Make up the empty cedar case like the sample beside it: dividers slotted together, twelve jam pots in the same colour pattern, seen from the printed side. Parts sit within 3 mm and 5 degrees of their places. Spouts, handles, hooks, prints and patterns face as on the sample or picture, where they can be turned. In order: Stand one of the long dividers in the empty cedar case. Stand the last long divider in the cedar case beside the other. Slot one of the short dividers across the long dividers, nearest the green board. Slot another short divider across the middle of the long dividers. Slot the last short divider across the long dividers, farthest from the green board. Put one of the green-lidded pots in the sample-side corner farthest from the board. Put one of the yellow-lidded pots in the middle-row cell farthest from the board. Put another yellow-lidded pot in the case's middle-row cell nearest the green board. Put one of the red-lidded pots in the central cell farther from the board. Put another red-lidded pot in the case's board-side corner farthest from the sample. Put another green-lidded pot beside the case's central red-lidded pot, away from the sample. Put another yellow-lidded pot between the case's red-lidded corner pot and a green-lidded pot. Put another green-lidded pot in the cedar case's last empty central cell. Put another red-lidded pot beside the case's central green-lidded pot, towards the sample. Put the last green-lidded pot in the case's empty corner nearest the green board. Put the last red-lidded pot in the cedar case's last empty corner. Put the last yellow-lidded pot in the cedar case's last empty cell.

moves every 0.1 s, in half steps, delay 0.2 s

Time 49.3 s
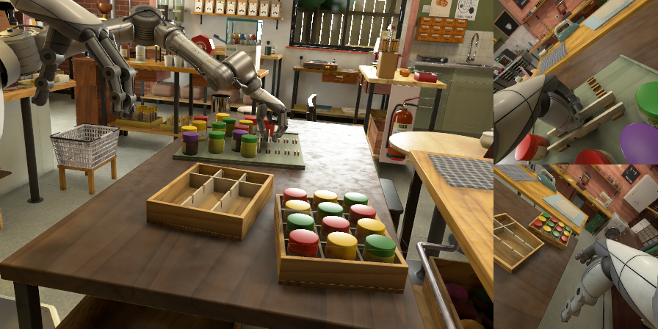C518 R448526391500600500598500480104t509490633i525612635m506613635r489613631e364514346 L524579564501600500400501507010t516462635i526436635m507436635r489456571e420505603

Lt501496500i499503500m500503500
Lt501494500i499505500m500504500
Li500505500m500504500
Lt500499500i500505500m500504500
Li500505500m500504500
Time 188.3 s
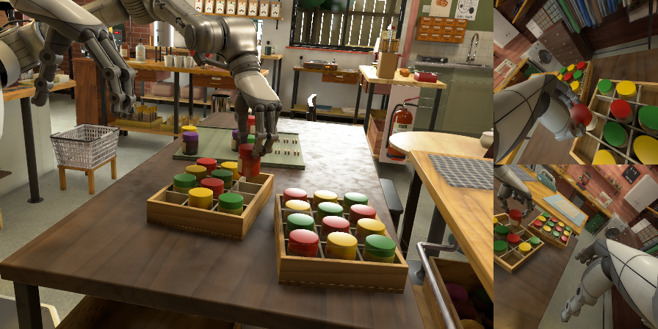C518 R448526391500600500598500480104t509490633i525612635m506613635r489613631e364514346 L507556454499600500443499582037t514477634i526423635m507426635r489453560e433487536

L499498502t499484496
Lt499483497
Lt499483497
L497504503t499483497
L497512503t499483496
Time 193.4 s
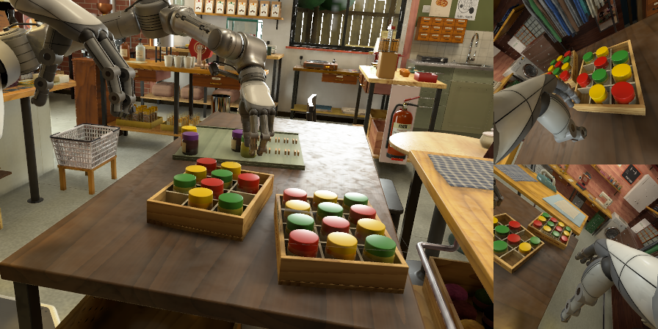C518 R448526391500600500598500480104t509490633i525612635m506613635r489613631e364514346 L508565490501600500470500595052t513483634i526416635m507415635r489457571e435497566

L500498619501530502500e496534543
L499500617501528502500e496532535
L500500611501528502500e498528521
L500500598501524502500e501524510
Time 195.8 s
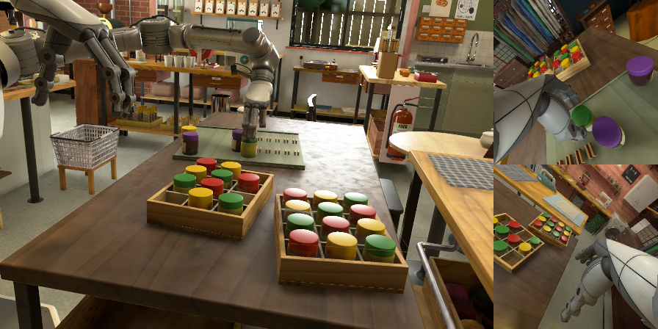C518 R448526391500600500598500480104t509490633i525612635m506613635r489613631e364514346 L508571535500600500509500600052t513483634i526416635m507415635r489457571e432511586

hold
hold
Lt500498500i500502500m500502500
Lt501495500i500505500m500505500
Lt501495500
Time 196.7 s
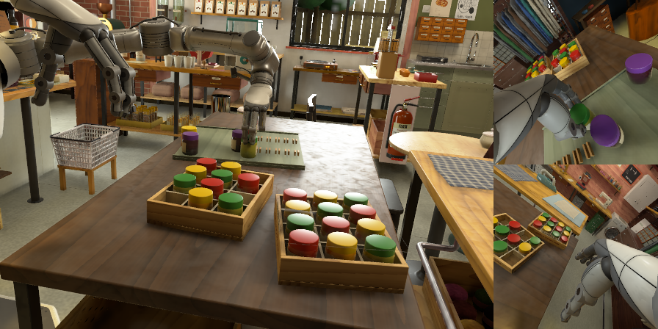C518 R448526391500600500598500480104t509490633i525612635m506613635r489613631e364514346 L508573535500600500510500600041t514479634i526421635m507421635r489457571e432512586

Lt501494499i499502499m500501499
L498498501t501485498i499504499m500502499r500500497
Lt502480496i499508498m500505498
L498496501t501482496i499509498m500507498r500500497
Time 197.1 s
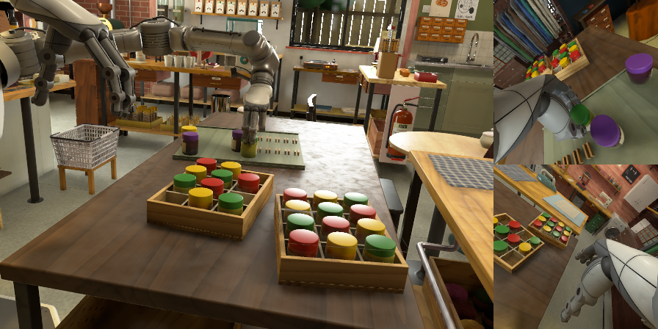C518 R448526391500600500598500480104t509490633i525612635m506613635r489613631e364514346 L508573535500600500510500600039t514479634i525423635m507424635r489457571e432512586

L496486501t501482496i499511498m500508498r500500497
L496474499t501483496r500500497
L498452499500496500500t501483496r500500497e497476490
L497436497500490500500t501483496r500499497
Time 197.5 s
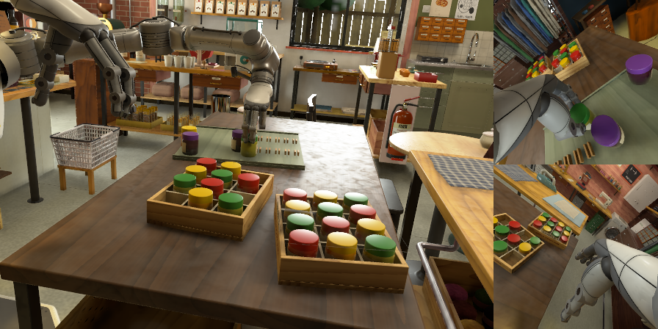C518 R448526391500600500598500480104t509490633i525612635m506613635r489613631e364514346 L508571536500600500510500600037t514476634i526423635m507424635r489457567e432512586

L498434492500478500500t501483496r500499497
L497448489500468500500t501482496r500499497
L497468484500464500500t501482496r500499497
L498484480500464500500t501482496e486474510
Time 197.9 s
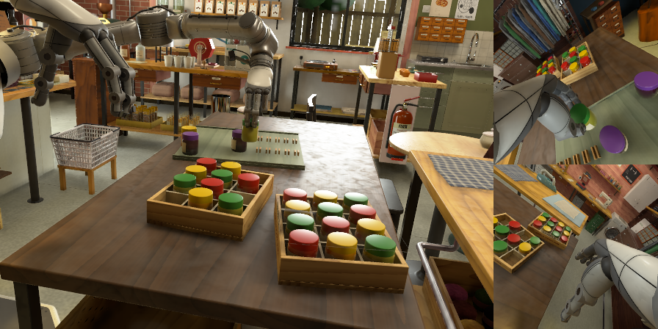C518 R448526391500600500598500480104t509490633i525612635m506613635r489613631e364514346 L508560534500600500498500600037t514477634i526423635m507424635r489456563e430505587

L498494473498462499500t501482496r500499499e488474508
L499496469499462498500t501482496r500498499
L497496463500462500500t501482496
L498496459500462500500t501482496
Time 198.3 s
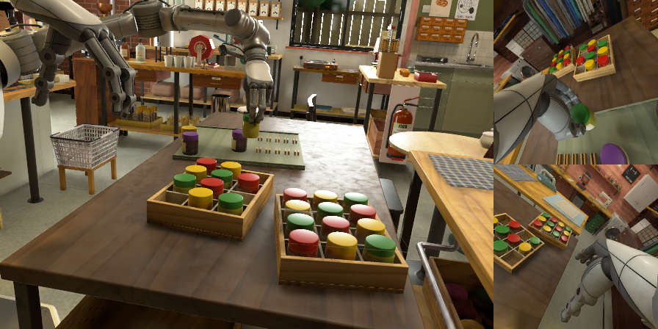C518 R448526391500600500598500480104t509490633i525612635m506613635r489613631e364514346 L509557529500600500471500596037t514477634i526423635m507424635r489454561e426498591

L496498453499462498500t501482496
L497498449499462498500t501482496
L499498446499462498500t501482496e502456458
L498498444499462498500t501482496e504450443
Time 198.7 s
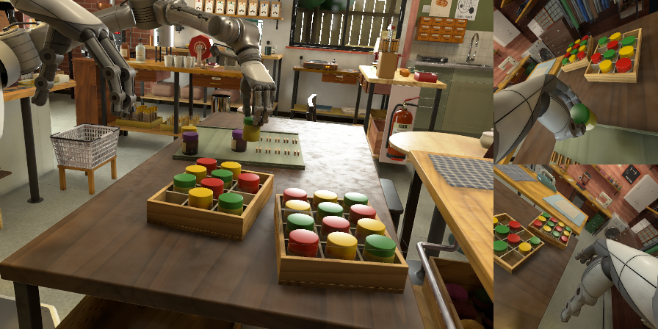C518 R448526391500600500598500480104t509490633i525612635m506613635r489613631e364514346 L509557520499600500445500584037t514477634i526423635m507424635r489453560e424492589

L498496444500462500500t501482496e503450434
L498496444500462500500t501482496
L500496444501462498500t501482496
L498498444501462498500t501482496e510482435
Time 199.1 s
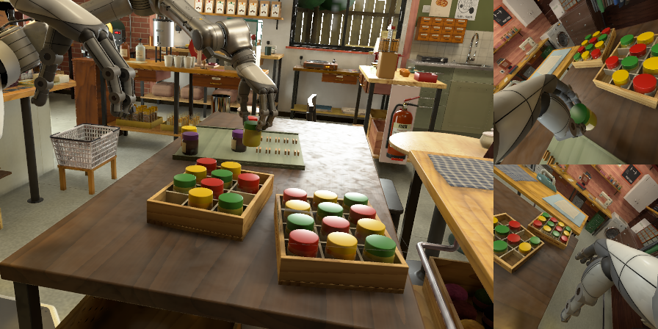C518 R448526391500600500598500480104t509490633i525612635m506613635r489613631e364514346 L509557508499600500424500565037t514477634i526423635m507424635r489453560e424482579

L500498444500462500500t501482496e517506451
L500500444498460501500t501482496e520512448
L500500446499460498500t501482496
L498498444499462498500t501482496
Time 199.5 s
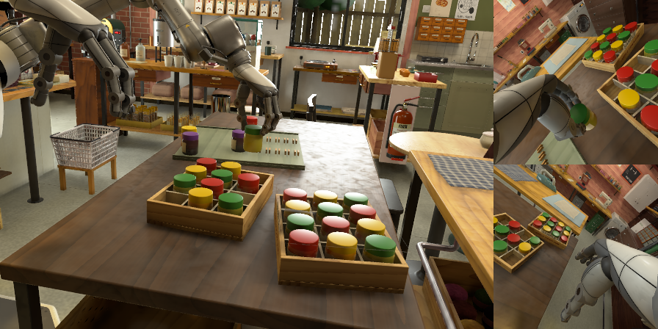C518 R448526391500600500598500480104t509490633i525612635m506613635r489613631e364514346 L510557496499600500409499541037t514477634i526423635m507424635r489453560e425476567

L498496444499462498500t501482496
L499496446500462500500t501482496
L498498452500462500500t501482496
L500498456500462500500t502482496e501508418
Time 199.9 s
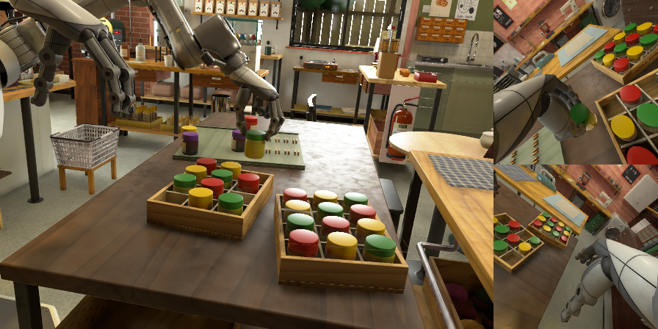C518 R448526391500600500598500480104t509490633i525612635m506613635r489613631e364514346 L510557483500600500401500514037t514477634i526423635m507424635r489453560e427475553

L499498463500462500500t502483496e499510419
L499496467499462498500t502483496
L498496473501462498500t502483496
L498498478502462499500t502483496
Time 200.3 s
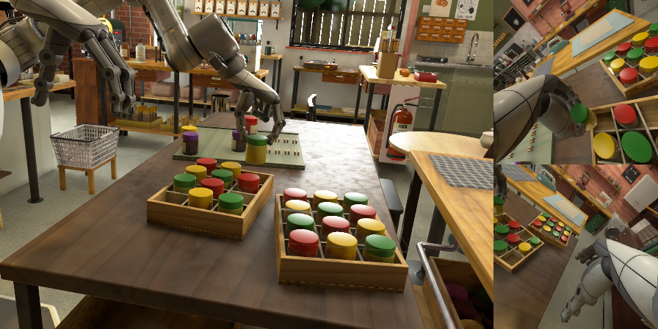C518 R448526391500600500598500480104t509490633i525612635m506613635r489613631e364514346 L511557474499600500401499485037t514477634i526423635m507424635r489453560e428476536

L499498482500464500500t502483496
L498498486500466500500t502483497
L498498492500472500500t502482497
L497498497500482500500t502482496
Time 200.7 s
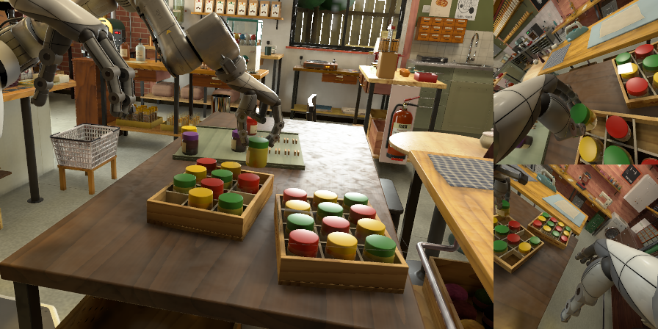C518 R448526391500600500598500480104t509490633i525612635m506613635r489613631e364514346 L511557469500600500409500459037t514477634i526423635m507424635r489453560e427480524

L498498501502492499500t502482496
Lt502482496
Lt502482496
L497496503t502482496
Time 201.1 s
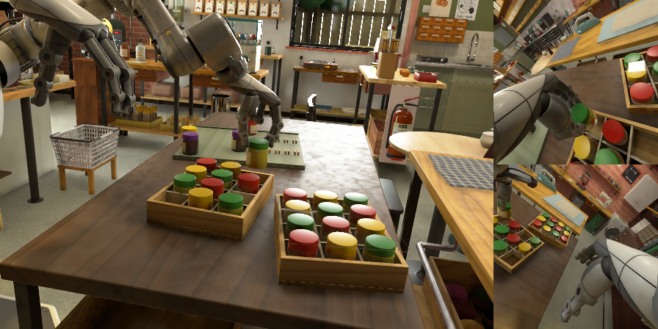C518 R448526391500600500598500480104t509490633i525612635m506613635r489613631e364514346 L511557468500600500414500448037t514477634i526423635m507424635r489453560e427482518

L497498503t502482496
L499502502t502482496
L499512502t502482496e503512489
L499524504500498500500t502482496e504518486
L497534503t502482496
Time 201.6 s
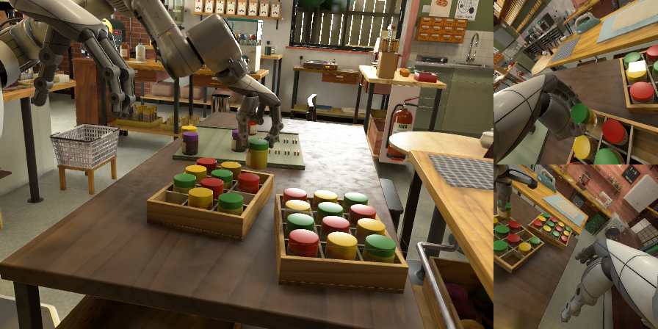C518 R448526391500600500598500480104t509490633i525612635m506613635r489613631e364514346 L511558468500600500414500449037t514477634i526423635m507424635r489453560e427483518

L497540503t502482496
L497540503t502482496
L497538503t502482496
L497534503t502482496
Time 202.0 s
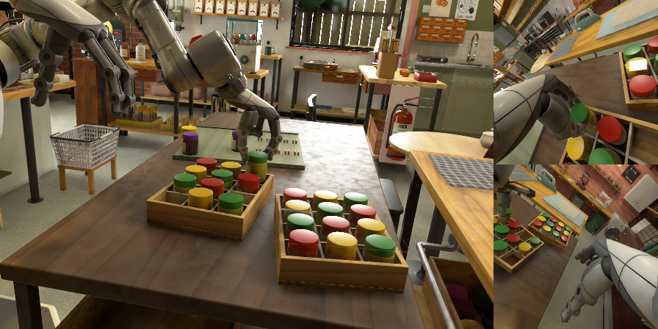C518 R448526391500600500598500480104t509490633i525612635m506613635r489613631e364514346 L511565468500600501415500448037t514477634i526423635m507424635r489453560e428486516

L497522503t502482496
L497514503t502482496
Lt502482496
Lt502482496
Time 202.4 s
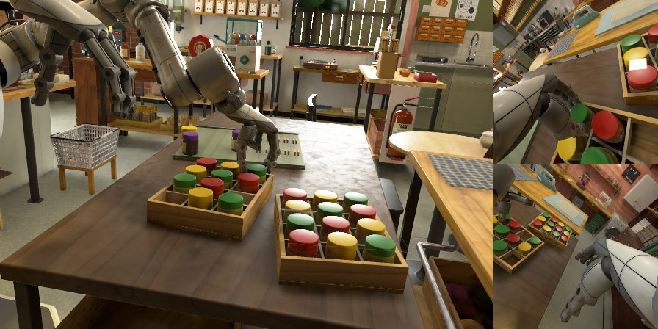C518 R448526391500600500598500480104t509490633i525612635m506613635r489613631e364514346 L511572468500600501415500448037t514477634i526423635m507424635r489453560e430489516

L499498502t502482496
Lt502482496
Lt502482496
Lt502482496
L499498504t502482496
Lt502482496
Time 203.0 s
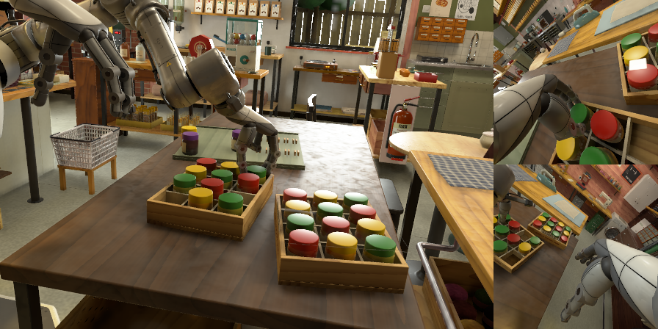C518 R448526391500600500598500480104t509490633i525612635m506613635r489613631e364514346 L511573468500600501415500448037t514477634i526423635m507424635r489453560e430490516

Lt502482496
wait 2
Lt501491499i499505499m500504499
Lt500501500i500501500m500501500
Li500499500m500499500
hold
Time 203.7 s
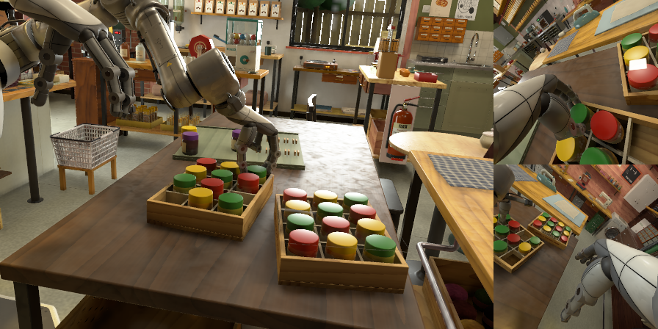C518 R448526391500600500598500480104t509490633i525612635m506613635r489613631e364514346 L511573468500600501415500448038t514478634i526423635m507424635r489453560e430490516

Lt500499500i500498500m500498500
Lt500501500
Lt499504500i500495500m500495500r500500501
Lt499506500i500494500m500493500r500502505
Lt500503500r500501505
Lr500501506
Lr500501505
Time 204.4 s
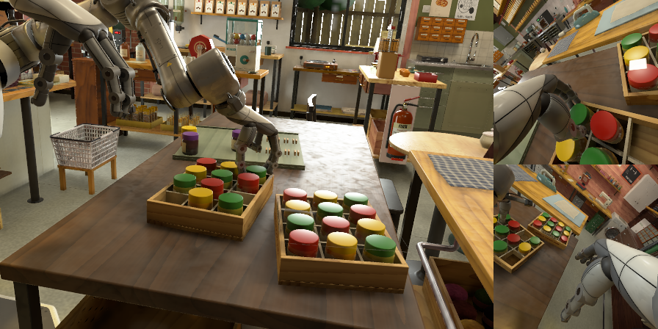C518 R448526391500600500598500480104t509490633i525612635m506613635r489613631e364514346 L511573468500600501415500448049t513483634i526417636m507418636r489454562e430490516

Lr500502505
L497492503r500502504
L497482503
L498470507e496492499
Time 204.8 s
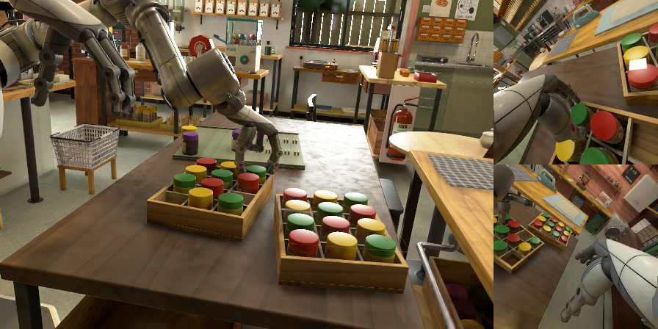C518 R448526391500600500598500480104t509490633i525612635m506613635r489613631e364514346 L511573468500600501415500448052t513483634i526415636m507415636r489456569e430490516

L498462515e493482504
L497464532
L497480553e509488550
L501494579500498500500e513492573
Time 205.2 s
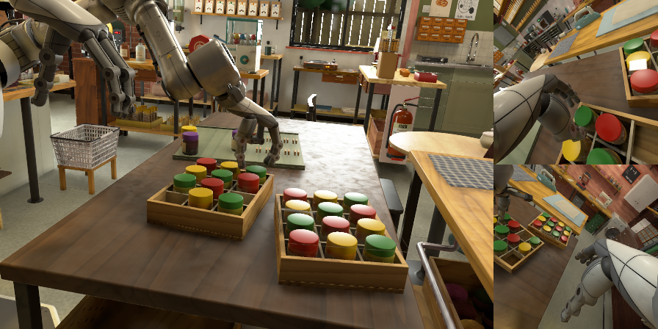C518 R448526391500600500598500480104t509490633i525612635m506613635r489613631e364514346 L511568469500600500415500448052t513483634i526415636m507415636r489457571e429486517

L501500600
L498498611498498501500e510488597
L497496616e509496606
L497498618500498500500
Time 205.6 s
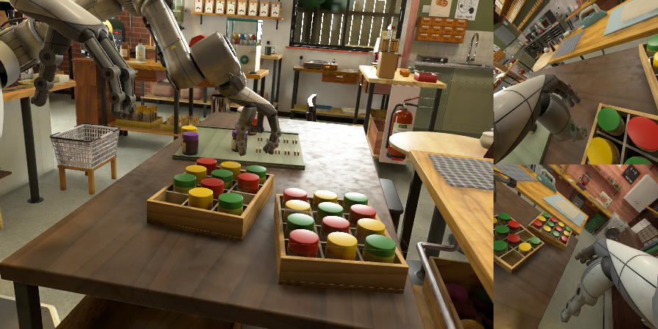C518 R448526391500600500598500480104t509490633i525612635m506613635r489613631e364514346 L511565485500600501415500447052t513483634i526415636m507415636r489457571e430481532

L499500617e500508598
L499500615501496502500e497516601
L499500617e491512595
L499498617500498500500e484508586
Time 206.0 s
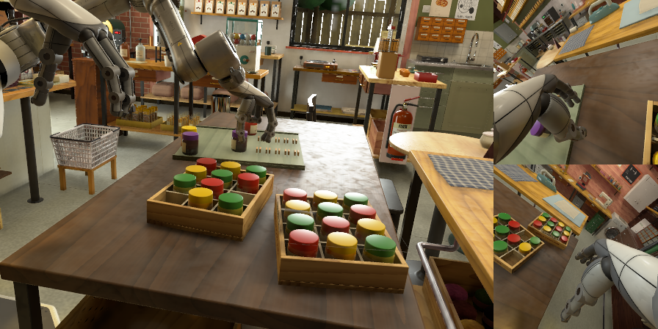C518 R448526391500600500598500480104t509490633i525612635m506613635r489613631e364514346 L510565509500600500416500446052t513483634i526415636m507415636r489457571e429479555

L497498618500496500500e483522591
L497500618
L499500617500496500500
L499500615
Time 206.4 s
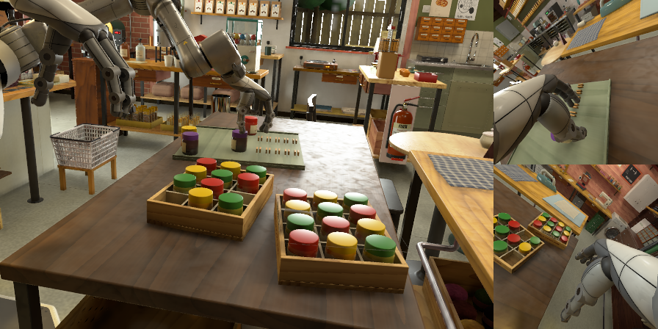C518 R448526391500600500598500480104t509490633i525612635m506613635r489613631e364514346 L510565533500600500417500444052t513483634i526415636m507415636r489457571e425482576

L499498615500498500500e472526575
L497498616500496500500e471528569
L497498616e468520560
L499498615e467516551
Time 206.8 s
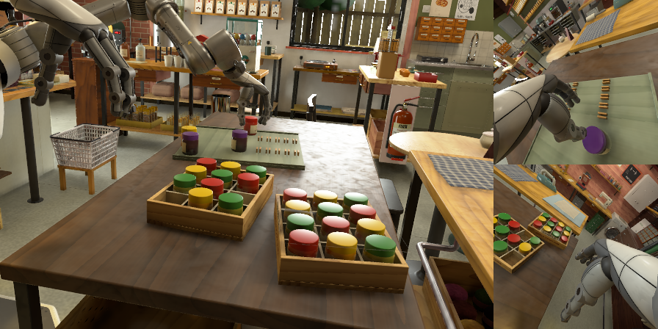C518 R448526391500600500598500480104t509490633i525612635m506613635r489613631e364514346 L510565558500600500418500443052t513483634i526415636m507415636r489457571e418486594

L500498613e469514545
L498498605500498500500e473514537
L498496590e479512529
L498498570e487508519
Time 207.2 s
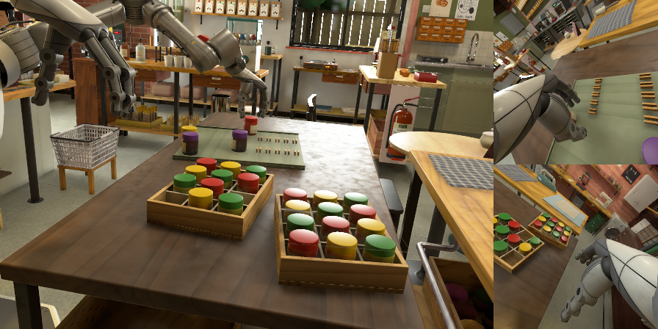C518 R448526391500600500598500480104t509490633i525612635m506613635r489613631e364514346 L510565583500600500419499442052t513483634i526415636m507415636r489457571e410489607

L497498547
L499498523
hold
hold
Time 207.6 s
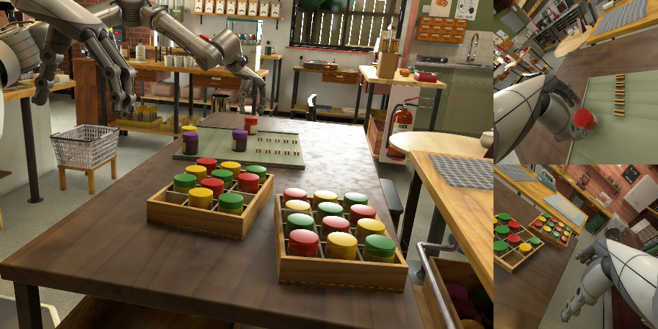C518 R448526391500600500598500480104t509490633i525612635m506613635r489613631e364514346 L509565598499600499419499441052t513483634i526415636m507415636r489457571e405491612

hold
hold
hold
L497496497
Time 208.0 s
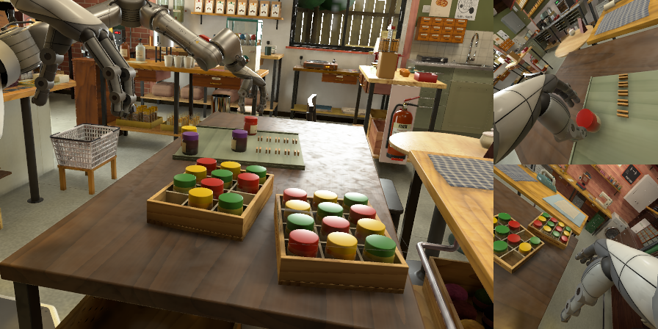C518 R448526391500600500598500480104t509490633i525612635m506613635r489613631e364514346 L509565600500600500419499441052t513483634i526415636m507415636r489457571e405491612

hold
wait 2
L496506501
L496514501e507516502
L497522503e508526506
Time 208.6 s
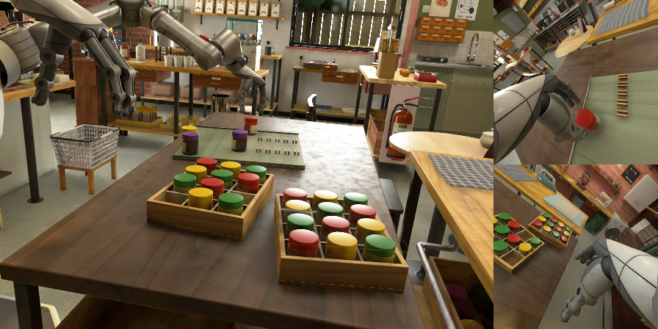C518 R448526391500600500598500480104t509490633i525612635m506613635r489613631e364514346 L509565599500600500419499441052t513483634i526415636m507415636r489457571e405491612

L497528503
L498526501
L498518499
hold
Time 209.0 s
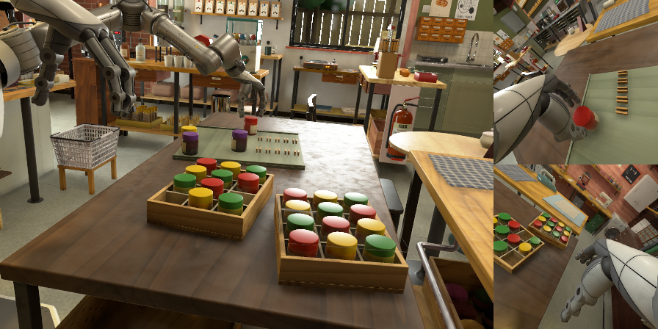C518 R448526391500600500598500480104t509490633i525612635m506613635r489613631e364514346 L509570600499600500419499441052t513483634i526415636m507415636r489457571e406495614

L498500499
hold
hold
Lt501496500i500504500m500504500
Lt501494500i500506500m500506500
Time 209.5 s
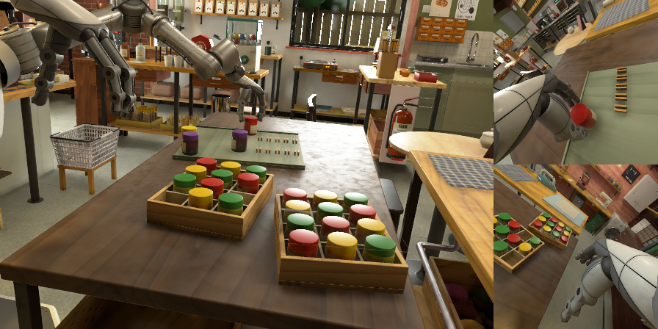C518 R448526391500600500598500480104t509490633i525612635m506613635r489613631e364514346 L509573600500600500419499441052t513483634i526415636m507415636r489457571e406496614

hold
Lt501495500i500506500m500506500
Lt500501500i500506500m500506500
Lt500501500i499501500m500506500
Lt500498499i499502499m500501499
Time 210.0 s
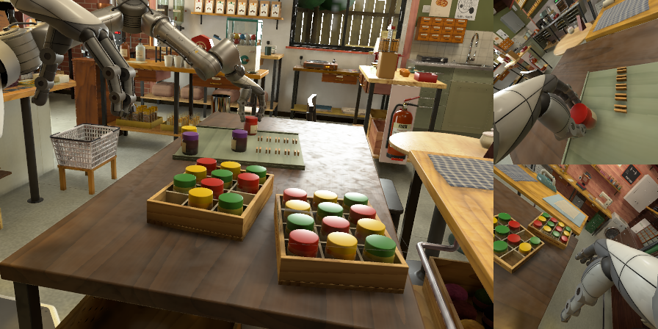C518 R448526391500600500598500480104t509490633i525612635m506613635r489613631e364514346 L509573600500600500419499441041t514478634i526421636m507422636r489457571e406496614

Lt501489498i499503499m500501499r500500499
Lt502483497i499507499m499504498r500500497
Lt501486498
L498492501t501487498r500500497
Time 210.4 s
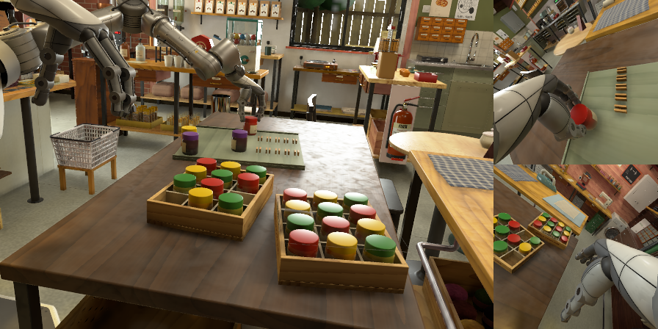C518 R448526391500600500598500480104t509490633i525612635m506613635r489613631e364514346 L509573600500600500419499441039t514479634i525423635m507424635r489457571e406496614

L498480501t501488498i499509498m500506498r500500497
L497460497502502499500t501487498r500500497
L496436493502506499500t501487497r500500497
L494426487499516498500t501485497r500499497
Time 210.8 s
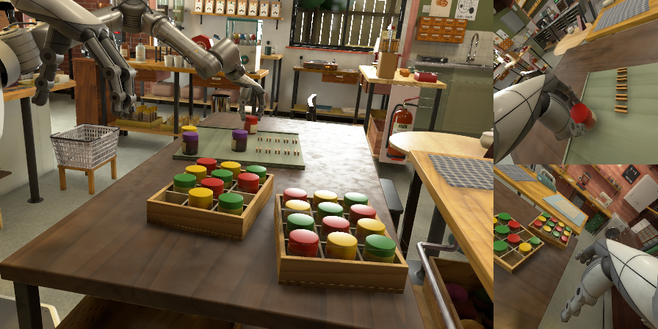C518 R448526391500600500598500480104t509490633i525612635m506613635r489613631e364514346 L509571600500600500419499441037t514477634i525423636m506425635r489457567e406495614

L492428479500528500500t501483496i499509498m500506498r500499497
L489448470500536500500t501482496i499510498m500507498r500499497e485482505
L489470462500540500500t501483496r500499498
L487486450500540500500t501483496
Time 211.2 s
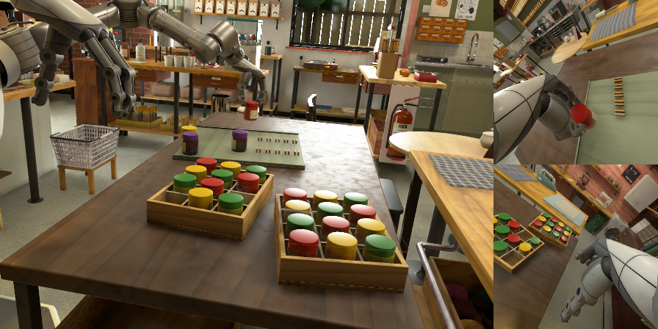C518 R448526391500600500598500480104t509490633i525612635m506613635r489613631e364514346 L508558597500600500413500451037t514477634i525423636m507425635r489456563e402492616

L484494438498540501500t501483496r500498499
L481496430498540501500t501483497
L479496423500540500500t500483497
L477498415500540500500t500483497e509492489
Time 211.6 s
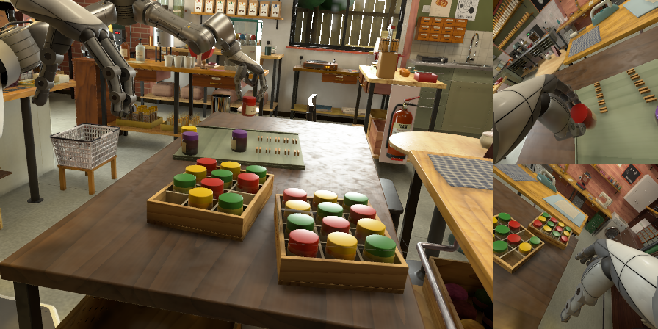C518 R448526391500600500598500480104t509490633i525612635m506613635r489613631e364514346 L506554587500600500402500478037t514477634i526423636m507425635r489455561e399490617

L476498411498540501500t500483496e512490484
L476496411498538501500t500483496e516492483
L476498411498538501500t500483496e520496482
L476498411498540501500t500483496e521494479
